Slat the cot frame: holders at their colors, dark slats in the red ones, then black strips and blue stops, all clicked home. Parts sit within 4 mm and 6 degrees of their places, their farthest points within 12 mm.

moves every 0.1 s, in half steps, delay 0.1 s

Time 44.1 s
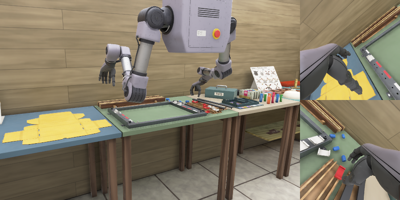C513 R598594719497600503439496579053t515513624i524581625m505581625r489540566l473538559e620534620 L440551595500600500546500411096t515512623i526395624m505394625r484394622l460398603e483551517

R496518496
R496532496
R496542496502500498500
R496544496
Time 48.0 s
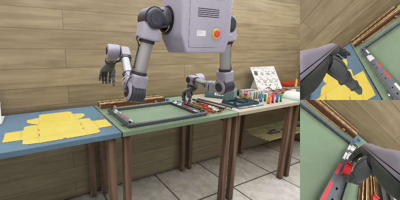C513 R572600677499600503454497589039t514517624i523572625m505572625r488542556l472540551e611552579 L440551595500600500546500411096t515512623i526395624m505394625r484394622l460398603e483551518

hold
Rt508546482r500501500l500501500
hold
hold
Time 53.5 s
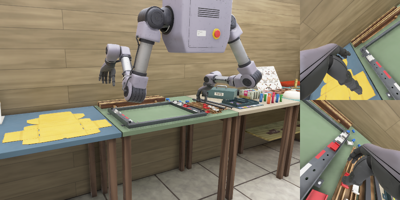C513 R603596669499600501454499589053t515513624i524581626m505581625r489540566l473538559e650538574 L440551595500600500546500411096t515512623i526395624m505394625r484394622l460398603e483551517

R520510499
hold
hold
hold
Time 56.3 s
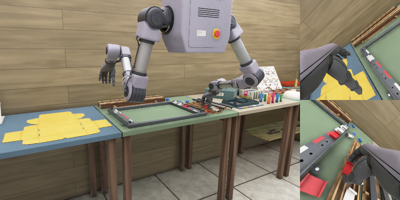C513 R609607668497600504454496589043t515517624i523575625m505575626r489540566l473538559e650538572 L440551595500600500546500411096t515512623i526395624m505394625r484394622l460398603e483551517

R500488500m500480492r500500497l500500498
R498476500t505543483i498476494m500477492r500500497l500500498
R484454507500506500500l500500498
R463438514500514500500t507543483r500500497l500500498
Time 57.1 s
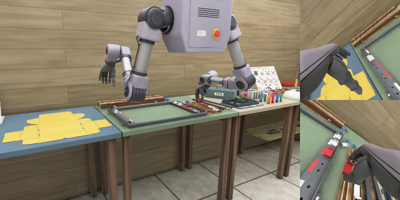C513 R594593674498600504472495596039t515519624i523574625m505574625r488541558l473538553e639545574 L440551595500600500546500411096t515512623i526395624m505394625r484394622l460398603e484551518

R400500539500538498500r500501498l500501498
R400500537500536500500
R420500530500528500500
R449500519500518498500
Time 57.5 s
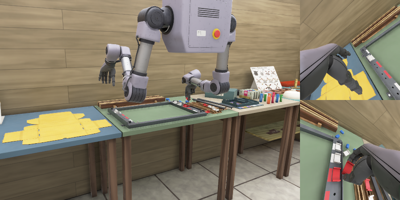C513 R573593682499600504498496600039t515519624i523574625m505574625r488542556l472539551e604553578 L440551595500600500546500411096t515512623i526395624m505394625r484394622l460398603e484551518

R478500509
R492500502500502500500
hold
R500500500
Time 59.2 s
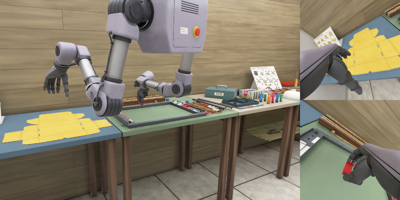C513 R480593640499600504467496594039t515519624i523574625m505574625r488542556l472539551e541552553 L392551510500600500576500434096t515512623i526395624m505394625r484394622l460398603e461551453

B491540544
B493529531
B496518519
hold
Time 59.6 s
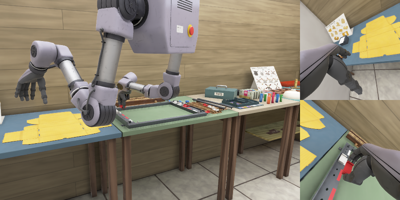C513 R453593616498600504455496589039t515519624i523574625m505574625r488542556l472539551e525552538 L383551475500600500584500445096t515512623i526395624m505394625r484394622l460398603e459551429

hold
hold
hold
hold
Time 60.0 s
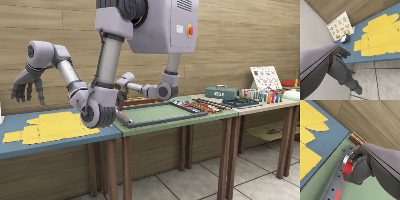C513 R451593614498600504454496589039t515519624i523574625m505574625r488542556l472539551e524552537 L383551473500600500584500446096t515512623i526395624m505394625r484394622l460398603e459551427

hold
hold
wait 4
R502500502
hold
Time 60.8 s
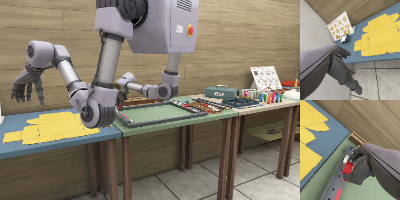C513 R451593614498600503454496589039t515519624i523574625m505574625r488542556l472539551e524552537 L383551472500600500584500446096t515512623i526395624m505394625r484394622l460398603e459551427

hold
hold
R500510500
R500522500500500502500
R500538500498500504500
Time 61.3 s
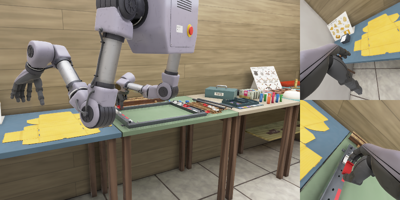C513 R451594614498600503454496589039t515519624i523574625m505574625r488542556l472539551e524552537 L383551473500600500584500446096t515512623i526395624m505394625r484394622l460398603e459551427

R500546500498498504500
R500540500
R500530500500500502500
R498522500
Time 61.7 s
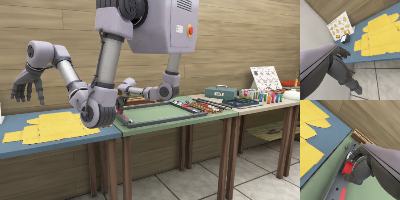C513 R451602614496600502453496588039t515519624i523574625m505574625r488542556l472539551e525552538 L383551472500600500584500446096t515512623i526395624m505394625r484394622l460398603e459551427

R500518500
R500514500
R500512500
R500510500
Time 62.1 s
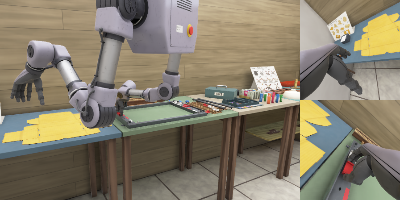C513 R450605614495600502454496588039t515519624i523574625m505574625r488542556l472539551e525552538 L383551473500600500584500446096t515512623i526395624m505394625r484394622l460398603e459551427

R502510500t507545482r500501500l500501500
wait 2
R500506500t505535489i499483496m500484494
R500502500t501512498i500494499m500494499
Rt500499500i500501500m500500501
R500502500m500501500
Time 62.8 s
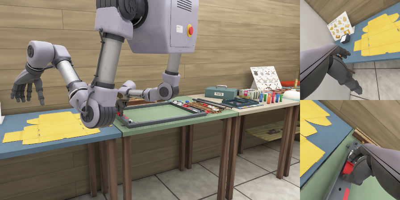C513 R450605614495600502453496588040t515518624i523573625m505573625r488543556l472540551e525552538 L383551473500600500584500446096t515512623i526395624m505394625r484394622l460398603e459551427

Ri500501500
R500500498t500501500i500501500m500501500
R500486498t500498500i500503500m500503500
R500474498t500494500i501507500m500507500r500499503l500499502
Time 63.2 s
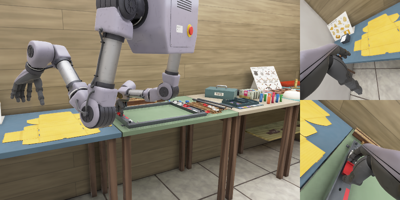C513 R450605614495600502454496588045t515516624i523576626m505576626r488543556l472540551e525552538 L383551473500600500584500446096t515512623i526395624m505394625r484394622l460398603e459551427

R502472494498500498500t500495500i501507500m500508500r500499505l500499504
R509480484494500496500t500498500i500503500m500504500r500499505l500499504
R513490473490500491500t500501500i500499500m500499500r500499505l500499505
R516502467489500489500r500499505l500499504
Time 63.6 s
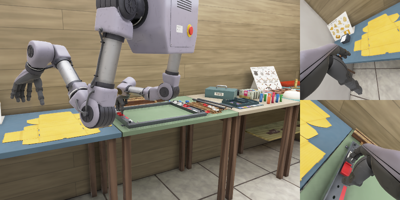C513 R452600612497600500453499589056t515511624i524582626m505583626r488542561l473539555e525552537 L383551473500600500584500446096t515512623i526395624m505394625r484394622l460398603e459551427

R513514473490500491500r500499504l500499503
R511524485494500494500t500501500l500499502
R506528492
R504526494
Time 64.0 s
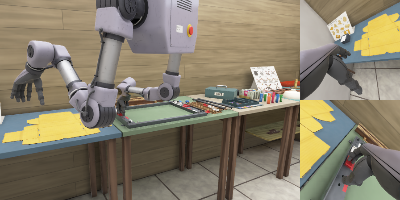C513 R454603607503600494454506588053t515512624i523580626m505580625r489540566l473538559e525553534 L383551473500600500584500446096t515512623i526395624m505394625r484394622l460398603e459551427

R506532492
R509536490i500502500m500502501
R509538488
R511540487i500504501
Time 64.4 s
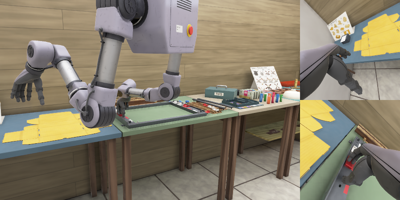C513 R454605608501600497453503588049t515513624i523577624m505577624r489540566l473537559e526553534 L383551473500600500584500446096t515512623i526395624m505394625r484394622l460398603e459551427

Ri500505501m500505502
Ri501507502m500506502
Ri501508502m500507503
Ri501509502m500508503
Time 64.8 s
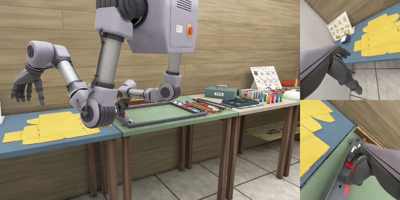C513 R454605608500600498453502588049t515513624i523576624m505577624r489540566l473537559e527553533 L383551473500600500584500446096t515512623i526395624m505394625r484394622l460398603e459551427

Rm500509503
R511528487i501510502
R509516488i501511502m500509503
R504492498i501510501m500509503
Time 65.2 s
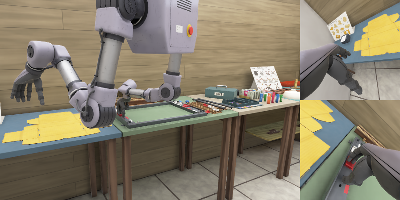C513 R454604607501600498453502588051t515513624i523579626m505580625r489540566l473537559e527553533 L383551473500600500584500446096t515512623i526395624m505394625r484394622l460398603e459551427

R501466514492498496500
R501448550498490500500i500501500
R508448583502482502500i500495499m500496498
R515468601504478502500i499494499m500494498
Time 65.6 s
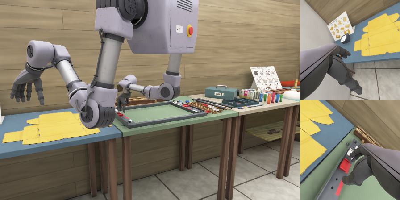C513 R455597613502600496449505586059t515513624i524587626m505587628r489540566l473537559e527553538 L383551472500600500584500446096t515512623i526395624m505394625r484394622l460398603e459551427

R516484607504478502500i500495499m500494498
R514494607506478504500
R514498607506478504500
R515500605506478506500
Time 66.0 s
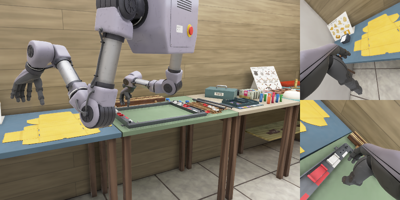C513 R458594635500600499436501577053t515513624i524581625m505581625r489540566l473537559e532548559 L383551473500600500584500446096t515512623i526395624m505394625r484394622l460398603e459551427

R515498603506478506500
R512498581504484504500
R507500552504490502500
R503502524
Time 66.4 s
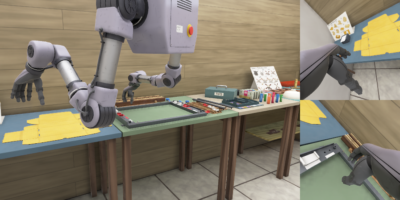C513 R461594655497600501426497567053t515513624i524580625m505581625r489540566l473537559e532541575 L383551473500600500584500446096t515512623i526395624m505394625r484394622l460398603e459551427

R502502506502498500500
hold
hold
R500500500 B500499499
B498493492
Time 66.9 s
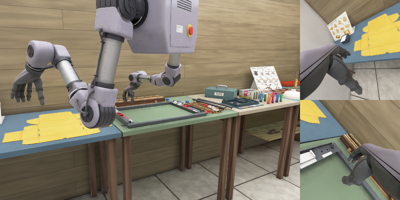C513 R461594657497600503425496566053t515513624i524580625m505581625r489540566l473537559e531539577 L383551472500600500584500446096t515512623i526395624m505394625r484394622l460398603e459551427

B495483479
B491470464
B487459450
B484450439
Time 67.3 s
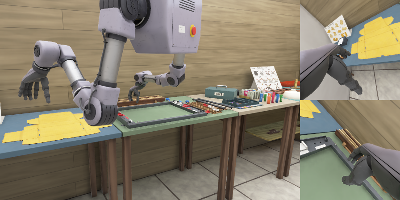C513 R476594663497600503429496570053t515513624i524580625m505581625r489540566l473537559e542540580 L388551484500600500581500442096t515512623i526395624m505394625r484394622l460398603e461551434

B481444431
B480439426
B479439425
B480440426
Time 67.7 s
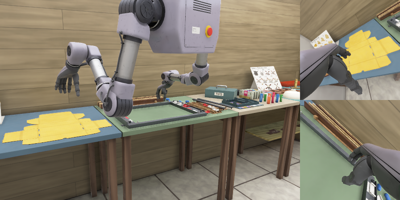C513 R532594682498600503444496582053t515513624i524580625m505581625r489540566l473537559e580539587 L411551523500600500568500427096t515512623i526395624m505394625r484394622l460398603e473551460

B481446433
B484452441
B488462453
B492473466
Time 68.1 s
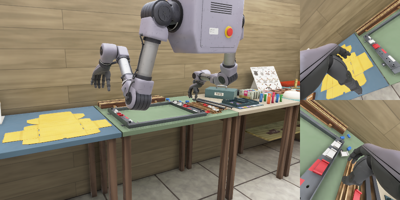C513 R593594689498600504461496592053t515513624i524580625m505581625r489540566l473537559e621539587 L442552558500600500552500415096t515512623i526395624m505394625r484394622l460398603e491551484

B495485481
hold
hold
hold
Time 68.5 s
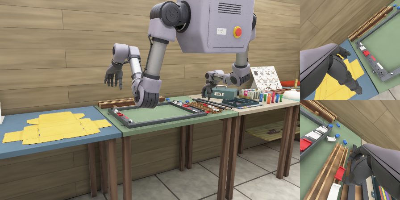C513 R613594689499600504468496595053t515513624i524580625m505581625r489540566l473537559e635539584 L454551568500600500547500411096t515512623i526395624m505394625r484394622l460398603e497551490

hold
hold
hold
hold
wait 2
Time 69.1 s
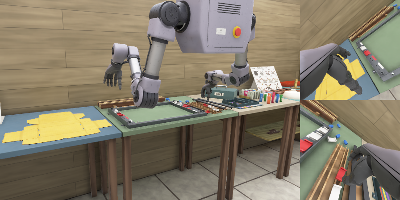C513 R612594689499600504467496594053t515513624i524580625m505581625r489540566l473537559e634539584 L453551567500600500547500412096t515512623i526395624m505394625r484394622l460398603e497551490

hold
hold
R498500500
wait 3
R500508500
R500518498
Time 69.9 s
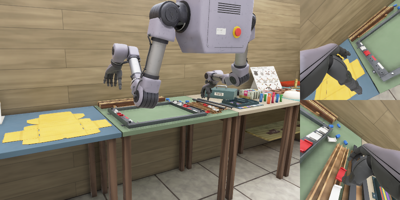C513 R612594689499600504467496594053t515513624i524580625m505581625r489540566l473537559e634540584 L453551567500600500547500412096t515512623i526395624m505394625r484394622l460398603e497551490

R502532498
R502544498
R502546500
R500542500
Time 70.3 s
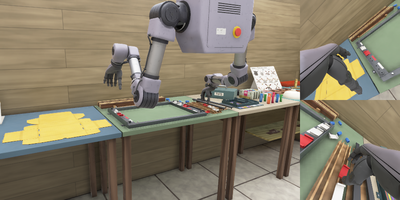C513 R612600688499600504467496594053t515513624i524580625m505581625r489540566l473537559e632540585 L453551567500600500547500412096t515512623i526395624m505394625r484394622l460398603e497551490

R500528502
R500518500
R502510500500498500500
hold
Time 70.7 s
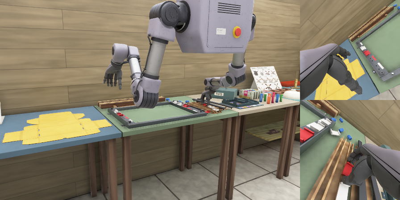C513 R612607689499600504467496594052t515513624i524580625m505581625r489540566l473537559e629540586 L453551567500600500547500412096t515512623i526395624m505394625r484394622l460398603e497551490

R502504498500500500500
hold
R500504498t499501500
Ri500498500m500498500
Rt500504500i500495500m500495500
Rt500505500
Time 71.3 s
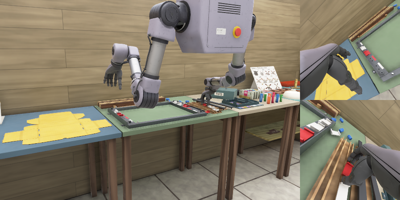C513 R612607689499600503467496594053t515512624i523580625m505580625r489540566l473537559e629540586 L453551567500600500547500412096t515512623i526395624m505394625r484394622l460398603e497551490

Ri500495500m500495500
Rt500505500i500495500m500495500
Ri500496500m500495500
Rt500505500i500496500m500495500
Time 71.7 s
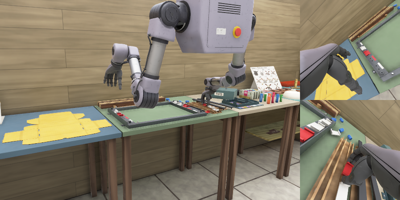C513 R612607689499600503467496594045t515513624i523574625m505574625r489540566l473537559e629540586 L453551567500600500547500412096t515512623i526395624m505394625r484394622l460398603e497551490

Rt500508499m500497499
Rt501526495i499490498m500490497r500500498l500500498
Rt503542487i499482495m500483493r500500497
R500502498t504546484i498479493m500480492l500500497
R500494498t505546484i498477493m500477491r500500497
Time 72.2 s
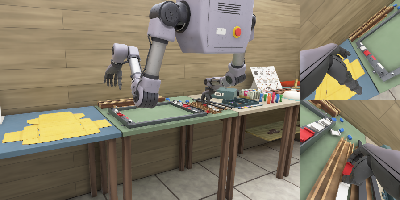C513 R612607689499600503467496594040t514516624i523571625m505571625r489540563l473537558e629540586 L453551567500600500547500412096t515512623i526395624m505394625r484394622l460398603e497551490

R500480498r500500497l500500498
R496456498t506545483l500500498
R488438491500498500500t506546483m500478491r500501497l500500498
R467438474500496500500
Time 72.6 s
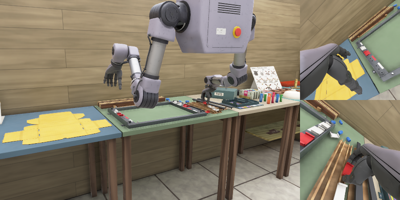C513 R612600688499600504467496594039t514516624i523571625m505571625r489541560l473537555e631540585 L453551567500600500547500412096t515512623i526395624m505394625r484394622l460398603e497551490

R448452457500494500500r500501497l500501498
R433474446500492500500
R425490442498490500500
R423500438498488500500t507546483r500501499l500501498
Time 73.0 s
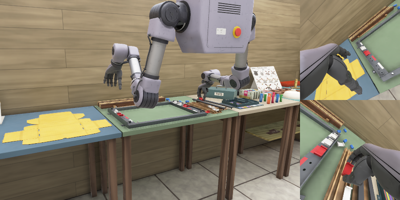C513 R600592679499600504462496593039t514516624i523571625m505571625r488542557l473538553e632544577 L453551567500600500547500412096t515512623i526395624m505394625r484394622l460398603e497551490

R425506440500490500500
R431518444500492502500
R435532449498492502500
R456538466498494500500
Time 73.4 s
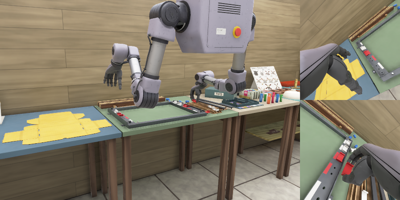C513 R585594666498600504456496590039t515516624i523571625m505571625r488543556l472539551e623549567 L453551567500600500547500412096t515512623i526395624m505394625r484394622l460398603e497551490

R475534481500496500500
R490522493
hold
hold
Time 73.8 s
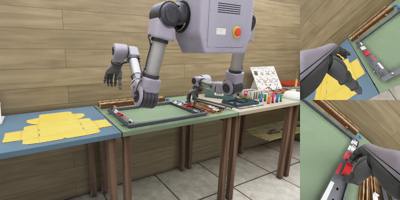C513 R580600662498600503454496589039t515516624i523571625m505571625r488543556l472539551e617551563 L453551567500600500547500412096t515512623i526395624m505394625r484394622l460398603e497551490

hold
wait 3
R500504502498498500500
R500510504496498502500
R498514504494498502500
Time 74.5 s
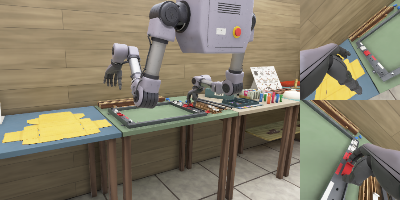C513 R580600663498600503454496589039t515516624i523571625m505571625r488543556l472539551e617550564 L453551567500600500547500412096t515512623i526395624m505394625r484394622l460398603e497551490

R498518502
R498518502498500500500
R500516500
R500514500
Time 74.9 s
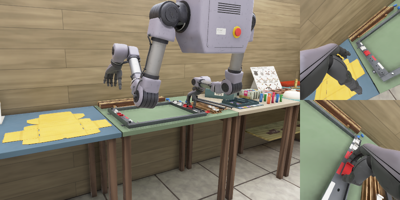C513 R579604663497600500453499588039t515516624i523571625m505571625r488543556l472539551e616550566 L453551567500600500547500412096t515512623i526395624m505394625r484394622l460398603e497551490

R500512498
hold
R502510498
hold
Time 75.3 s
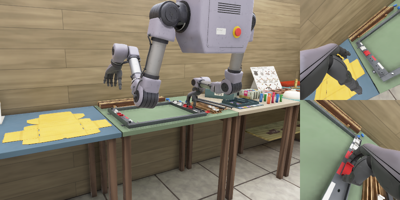C513 R579604664497600500453499588039t515516624i523571625m505570625r488543556l472539551e616550566 L453551567500600500547500412096t515512623i526395624m505394625r484394622l460398603e497551490

hold
R500506498t503525495i499488497m500489496l500501500
R502502500t499500500i500499500m500499500l500500501
R502500500t500499500i500501500m500501500l500499500
hold
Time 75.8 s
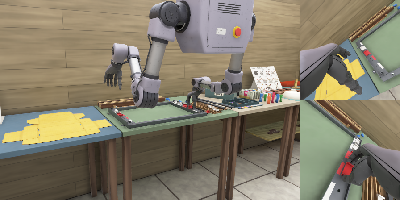C513 R579604664497600500453499588041t515515625i523571625m505571625r488543556l472540551e616550566 L453551567500600500547500412096t515512623i526395624m505394625r484394622l460398603e497551490

Rt500501500i500501500m500501500l500500499
R500500500t500500499i500501500
R500486500t500496500i500505500m500504500l500500501
R500474498t500495500i501509500m500509500r500498504l500499504
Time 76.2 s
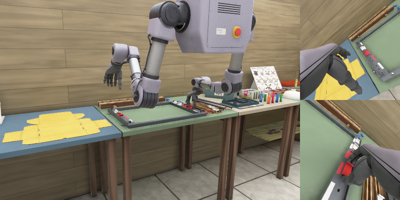C513 R580604664497600500453499588045t515513624i523573625m505573625r488543556l472539551e616550566 L453551567500600500547500412096t515512623i526395624m505394625r484394622l460398603e497551490

R504472492498500498500t500498500i501506500r500499505l500498505
R509480482496500496500t500502500m500504500r500499505l500499505
R516490471494500494500r500499505l500500505
R520502463492500492500r500499505
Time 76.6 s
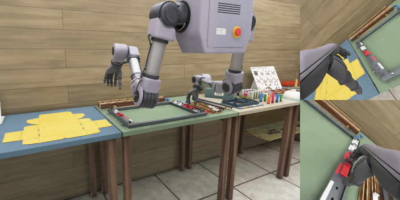C513 R580599662499600499453501588055t515510624i524580625m505581625r488541561l473537556e617550565 L453551567500600500547500412096t515512623i526395624m505394625r484394622l460398603e497551490

R516518469492500494500t500501500
R507528480t500501500
R505532488
R502528494
